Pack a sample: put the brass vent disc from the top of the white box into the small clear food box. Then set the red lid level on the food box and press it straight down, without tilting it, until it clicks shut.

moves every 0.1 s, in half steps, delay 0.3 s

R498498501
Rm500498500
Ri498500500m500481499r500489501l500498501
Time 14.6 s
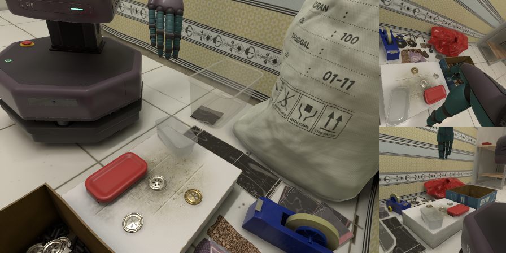C539 R495548387500600500513500401096t515488623i521606624m504606625r487607622l472604602e432429421

Ri496500500m500456485r500458494l502476507
Ri495500500m502445462r502437467l506446496
Rm502458456r503449447l507439468
Ri498500500m502482468r502476456l505461455
Rr501496479l501489465
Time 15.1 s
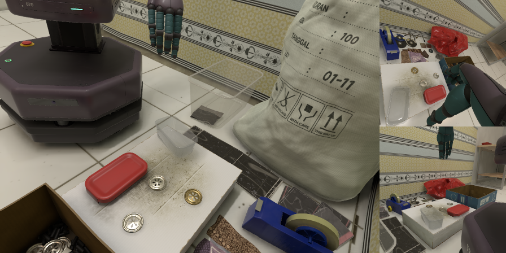C539 R495548387500600500513500401081t515488623i517606624m504562610r488563614l474578609e431429421

Rm500499494l500501483
R500500500t500501500i500499500m500500496r500501495
R505516488t500511501i500489501l501500497
R515542472500498500500t500514501i500488501
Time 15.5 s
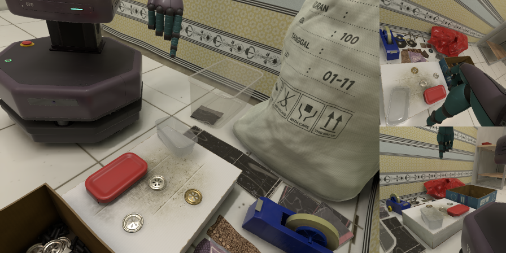C539 R495548387500600500513500401072t515488623i516605624m506544577r490539570l478539563e431429421

R525572452500496500500t500514499i499485495
R534592438500494500500t500511493i500493497
R537604432499494498500t500506494i500494494
R538606429499494498500t500504500i500497501m500500499l500500499
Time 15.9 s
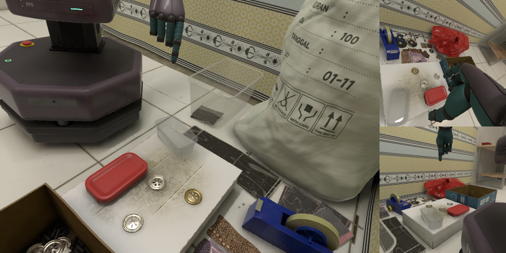C539 R497554383500600500514500401051t515501624i515591624m506544575r490540566l479539560e437433417

R538606429499494498500t500509502i500489497m500500497r500500498l500500498
R538606429499494498500t500500499i500500498m500499500r500499500l500500499
R538608429499494498500t498499496m500500501r500500501l500500501
R538608429499494498500t499496496r500500501l500500501e558600455
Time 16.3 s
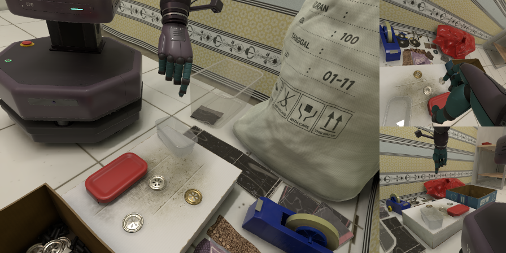C539 R504573371499600500518500402039t515510621i515583621m506544573r490540566l479539559e450446406

R537608432499492498500t500498498
R537608432
R537610435499494498500
R535612436499494498500
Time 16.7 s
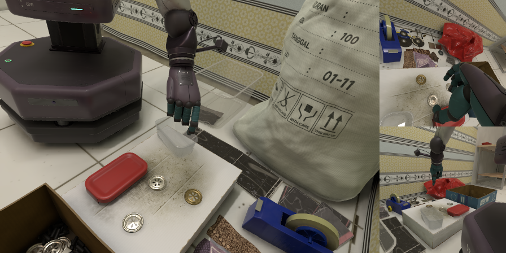C539 R510592358500600501521501402041t514509617i515585618m506544574r490540566l478539560e460463397

R532610444499494498500
R528604448
R522590460
R517574467
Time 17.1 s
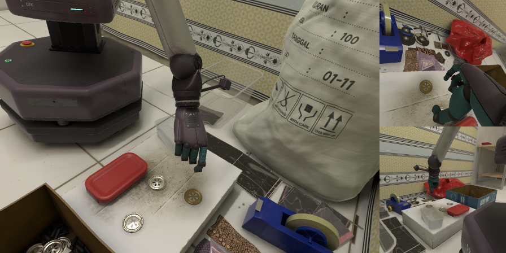C539 R516612347500600501525501403042t515508617i515586618m506544574r490540566l478539560e466484390

R512548479
R506524490
hold
hold
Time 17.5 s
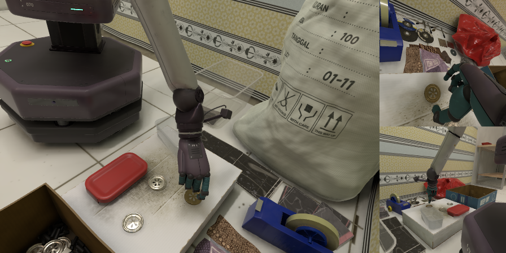C539 R520627341500600501526501403042t515508617i515586618m506544574r490540566l478539560e467500387

R500498500
hold
hold
hold
R500496500
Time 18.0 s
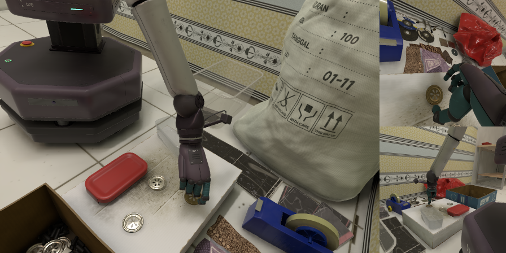C539 R520628341500600500526500403042t515508617i515586618m506544574r490540566l478539560e468501387

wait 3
R498516501
R497534499
R496544500
R498538501t500503497i500495493
R498528501t500505492
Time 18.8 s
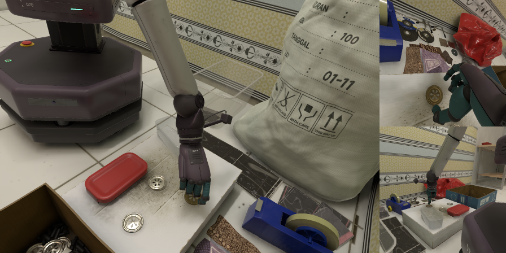C539 R520629341500600500526500403042t515508617i515586618m506544574r490540566l478539560e468503387

R500520500i500496493
R500514500t501504493i501496495
R500510500t501504496i501496496
R500506500t501505498i501496498
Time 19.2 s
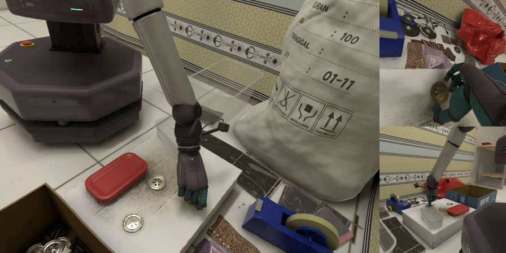C539 R520636341500600500526500403035t515512612i515580612m506544574r490540566l478539560e468509387

R500502500t501505499i501495500
Rt500501500i500499500
Rt500503500i500496499m500500498r500500498l500500499
Rt500504499m500500497r500500497l501500497
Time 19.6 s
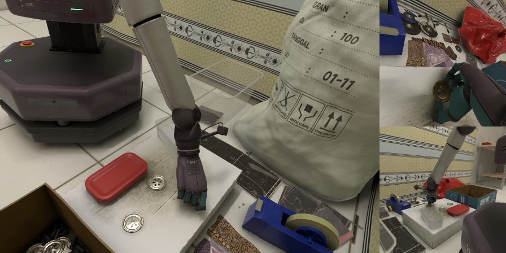C539 R520638340500600500526500403029t516516607i516577608m506544574r490540566l478539560e468511387

Rm500500497r500500497
Rm500500497r500500497l501500497
R498498501i501494498m500500497r500500497l500500498
R498484501t500504499m500500497r500500497l500500498
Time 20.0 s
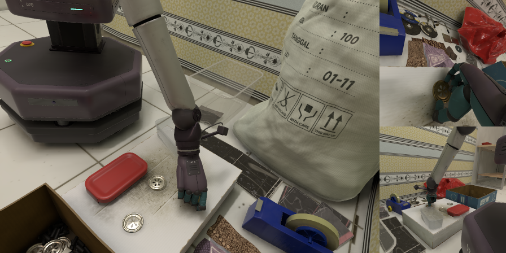C539 R520638341500600500526500403029t516517607i516577608m506544572r490540564l479539558e468511387

R498466505498498501500m500500497r500500497l500501498
R496440515498496501500e504436509
R491420531497494504500m500500497r500501497l501501498e510414520
R487408549497488508500
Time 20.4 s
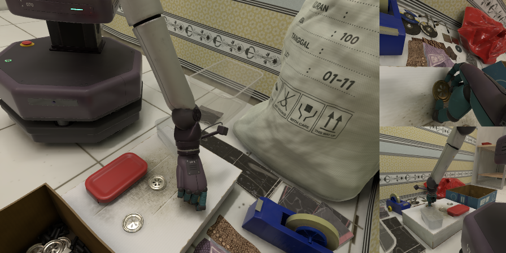C539 R520637341500600500526500403028t516517607i516577607m506544569r490540561l479539555e468508387

R482406567495480512500m501500497l500501498
R477418583494474514500
R473434598492474515500m500501498r500501499
R470460609492474515500
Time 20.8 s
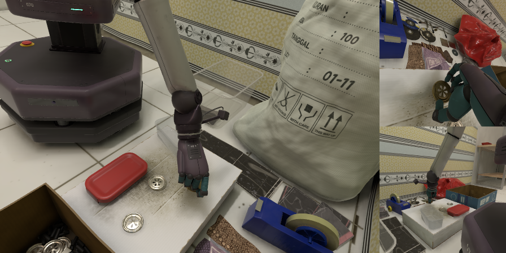C539 R518623347497600498531499405028t516517607i516577607m506544565r490541558l479541553e470492391

R467484617494474514500
R466502620494472514500t499504499r499501499l500501499
R466510620494474514500
R469510612493476513500
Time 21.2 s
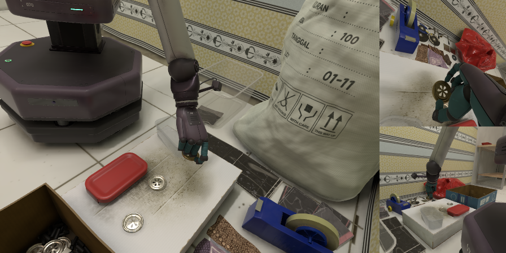C539 R513613364489599493546498411029t516517607i516577607m506545563r490541557l478541552e472479400

R472510599493478513500
R476508581496484509500
R480506564496490506500
R488502539
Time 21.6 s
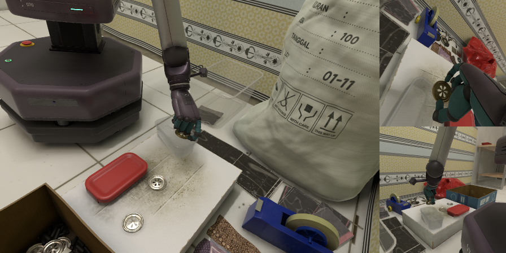C539 R508614384483598486559499419029t516517607i516577607m506545563r490542556l478542551e476478409

hold
hold
hold
hold
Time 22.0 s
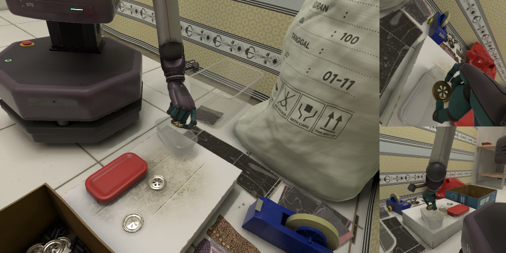C539 R505615394480597483564500423029t516517607i516577607m506545563r490542556l478542551e478478414

R502520499
R501542497
R501564497
R499572498
R499570498
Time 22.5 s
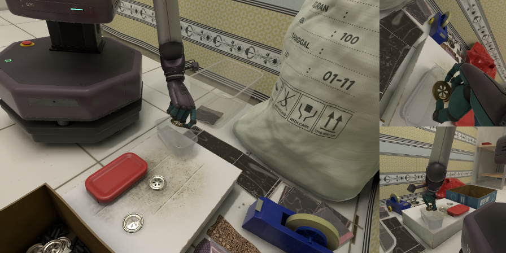C539 R505617394480597483564500423029t516517607i516577607m506545563r490542556l478542551e479481413

R497560499
R497546499
R497532499t500503499i501496499r500501500
R500518500t500501500i500499500
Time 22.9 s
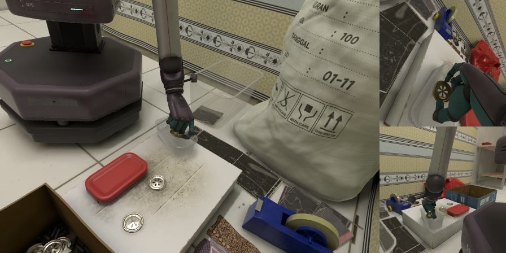C539 R505629394480597483564500423029t516517607i516577607m506545563r490542556l478542551e482493413

Rt500499500i500501500r500499500
R500500500t499496502i499503503r500499500
Rt499494504i499506506
Rm500499505r500499504l500498503
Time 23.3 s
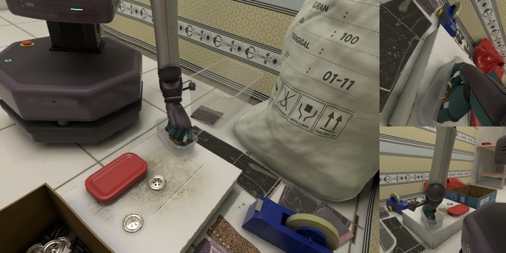C539 R505635394480597483564500423029t516517607i516577608m506545563r490543556l478542551e483498413

Rt500498503m500500506l501497505
Rt500499502i500500501m500500506r500499507l500499503
Rm500500506l501498503
Rm500499505r500500504l501498503
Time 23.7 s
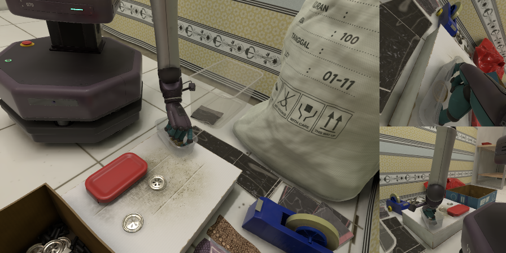C539 R505635394480597483564500423037t515512611i515583613m506544566r490541558l478541552e483498413

Rr500500502
Rr500500502l500500502
Rm500500501
Rr500500501l500501501
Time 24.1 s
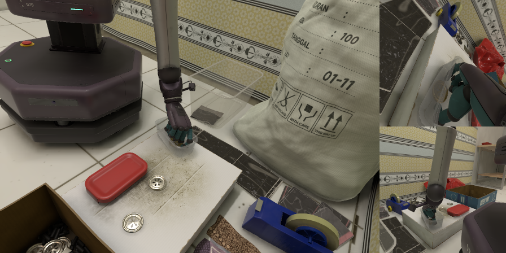C539 R505635394480597483564500423037t515511613i515583614m506544573r490540564l479538557e483498413

R500494500i500499499l500501501
R500472500
R501442502
R503406501i500501500
R498386496502498499500t500498504i500505507
R479388477504494496500t501491511i500516513
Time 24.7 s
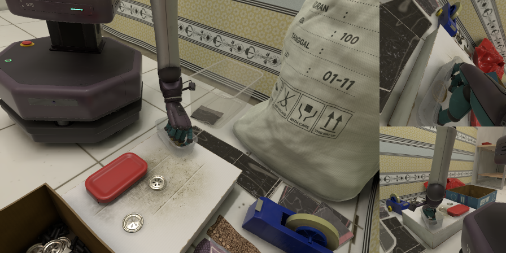C539 R505633394480597483564500423037t515511613i515582613m506544574r490540566l478539559e482494413

R456406453510490493500t500478510i500519510
R431446425511488490500t500481506
R416482408513486489500t502488500i501507498
R408510401514486488500t500496499
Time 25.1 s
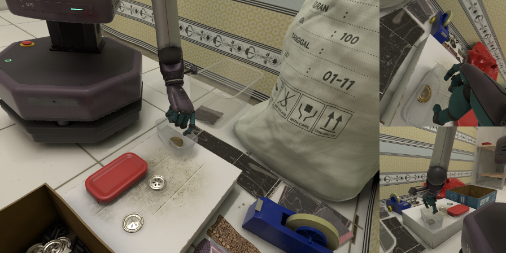C539 R503614392482597484566500425049t516505621i515595624m506544574r490540566l478539559e475475409

R407520399514486488500i500503499
R406530402513486487500
R409536403512486487500
R416538408512486487500
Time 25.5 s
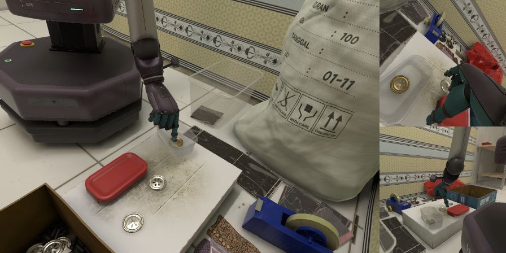C539 R489611376490599491572501430069t516489623i516602625m506544574r490540566l478539559e459473388

R424538415510488488500
R435532429507492492500
R451526446
R470514468
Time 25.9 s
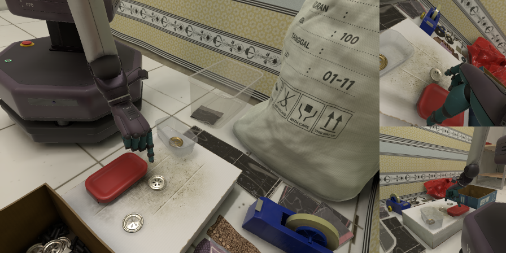C539 R474617360497600498577501437072t515488623i515606624m506544574r490540566l478539559e434480367

hold
hold
hold
hold
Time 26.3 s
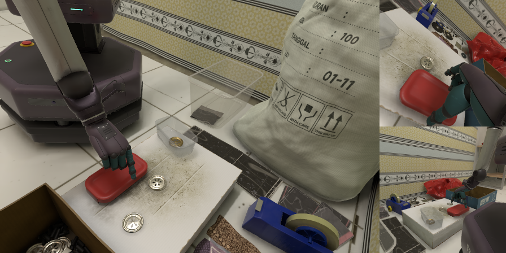C539 R466622351500600500579500438072t515488623i515606624m506544574r490540566l478539559e423484362

Rt500499500i500501500m500500501
Rt500493497i501508496m499504512r500500506l500500502
Rt500485492i503520489m498527534r498509529l501500517
Rt502481487i505522485m498564537r496544547l497519540
Rt499483487i505517487m499578520r494580535l492561539
Rt499490490i503509491m500557501r498579509l490581510
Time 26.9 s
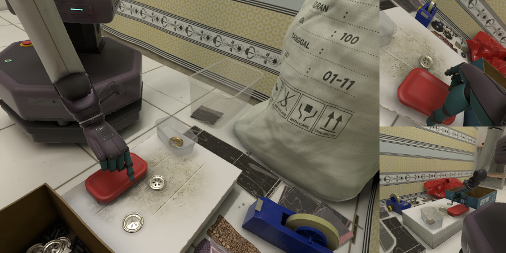C539 R465622351500600500579500438078t515484621i516608623m506545582r490540570l478539561e423484362

Ri501504495r502549491l493563487
Rt499498498m500511496r503518492l498530480
Rt500499499r502507496l500510490
R500510500t500507507i500488510m500491509r501491509l503493507
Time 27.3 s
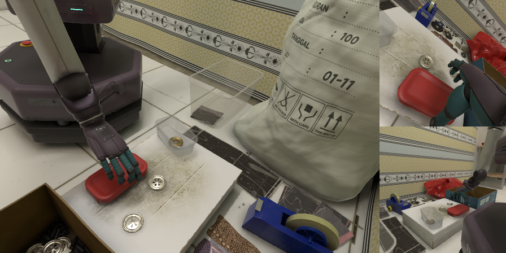C539 R465622351500600500579500438096t515465607i521629608m504623611r485619610l470607600e423484362

R500530500t501512510r500489509l503492508
R501546502i500487510m500487510r500487509l502490510
R500550500t500509506i500488508m500489507r500488507l501491507
R500538500i500494504m500494503r500495503l500496504
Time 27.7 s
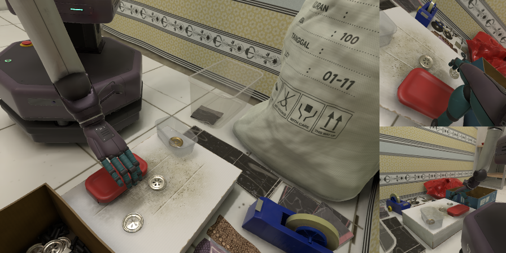C539 R465623351500600500579500438096t515467610i521624612m504624614r488625610l470619590e423486362

R500520500t500504502i500494503m500495503r500496503l500496503
Rt500504502r500498502l500498501
R500500500t500505503
Rt500508504i500489503m500487502r500488503l500491506
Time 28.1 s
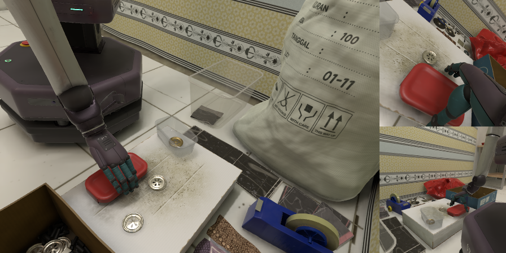C539 R465631351500600500579500439096t515478618i521612621m504612622r488613618l472610599e424493360

Rt500510505r500487502l500491506
Rt500511503m500489501
Rt500511502i500491501m500494500r500495500l501492504
Rt501510503i500492502m500497501r500499500
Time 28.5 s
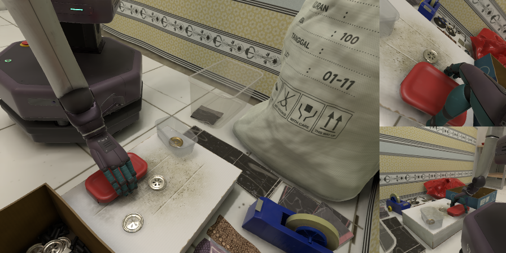C539 R466631351500600500579500439096t515485622i521604624m504604625r488605621l472604602e424494360

Rt501522506i500487502m500494501r500497501
Rt501532506i500483502m500492501r500496501
Rm500491500
Rt501533505i500480501m500489500l500498501
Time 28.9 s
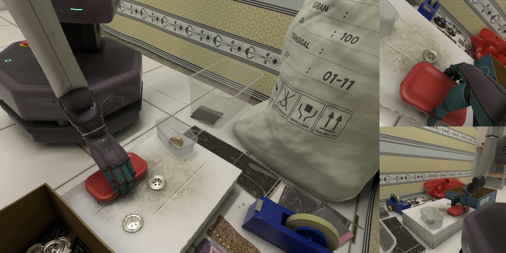C539 R466631351500600500579500439096t515487621i521599625m504600625r488600621l472594607e424493361

Rm500488500
hold
hold
R503478505500498500500
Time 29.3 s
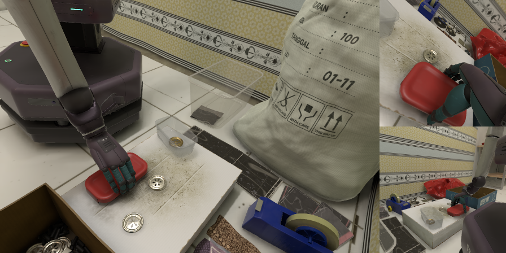C539 R466631351500600500579500439094t515489624i521598625m504599625r488599622l473592608e424493361

R507456510499492498500
R515438517499480498500
R521434523501468497500
R526438529502460499500
R530442534502456499500
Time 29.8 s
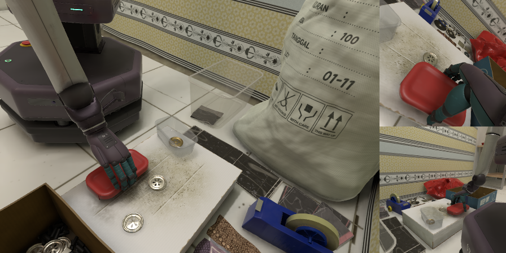C539 R467625352500600500582500442094t515489624i521598625m504598625r488599622l473592608e423488361

R536450540501454497500
R538456544501454497500t499532504i499481501m500489500
R541464546501456497500
R543472550501456497500
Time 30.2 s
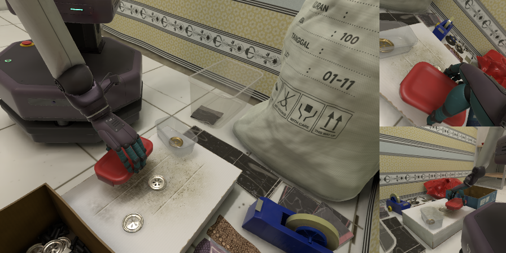C539 R472615358501600501594500465094t516489624i521598625m504598625r488599622l473592608e417480362

R547482553501456497500
R547490553501454497500
R548494552501456497500
R548496552501456497500
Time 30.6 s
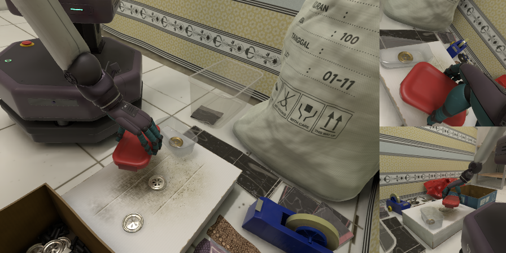C539 R480610367501600501600499492094t515489623i521598625m504598625r488599622l473592608e410481361

R548496552501456497500e448600481
R547496553501456497500e467598488
R548498554501456497500e487592493
R544498552501458497500e501584497
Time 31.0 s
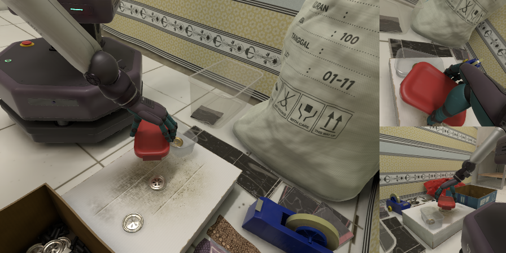C539 R489610376502600502598498519094t515489623i520598625m504598625r488599622l473592608e400496357

R531498536501470497500
hold
hold
R501498502500500500500
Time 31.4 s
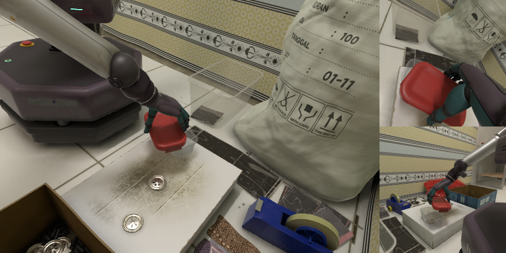C539 R496610385502600503590497543094t515489623i521598625m504598625r488599622l473592608e400510356

hold
hold
R513500513500486500500
R529504526497474499500
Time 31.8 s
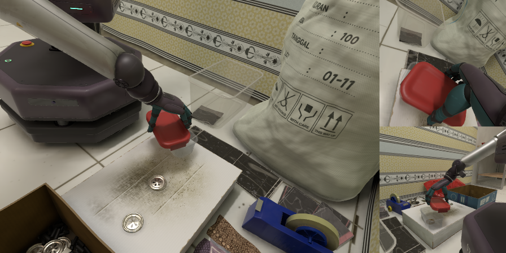C539 R497610385502600504589496545094t515489623i520598625m504598625r488599622l473592608e400511356

R535516534497470499500
R531526531498476501500t499531504r501496501
R519528520500486500500
R509524509
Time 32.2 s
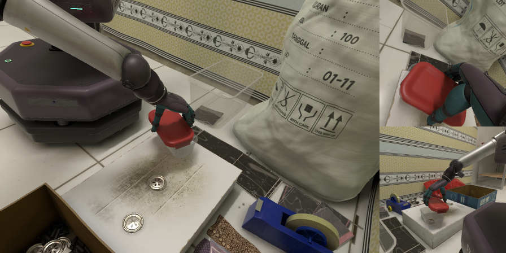C539 R501611389502600503583497555094t515489623i520598625m504598625r488599622l473592608e404515357

R502516504
R499510503
R497504504
R496502504
